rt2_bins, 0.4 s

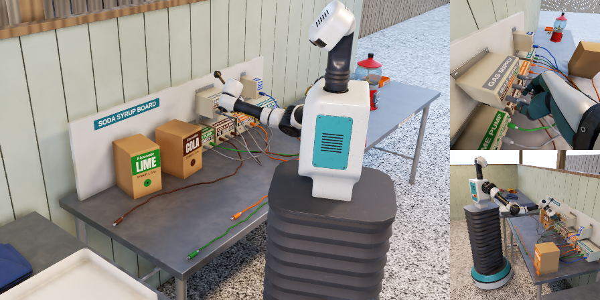R 463 -719 228, 51 -26 -82, -45 -89 0, 11, tips 14 29 124, 15 66 125, 6 44 70, -10 40 63, -21 39 57. Base. Camera -4 1319 1053, 20 -87 -44, -97 -23 1

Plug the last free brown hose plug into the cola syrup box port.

0 116 170 138 128 132 164 225 128 128 128 128 127 128 128 128 130 128 128 129 128 128 129 128 128 128
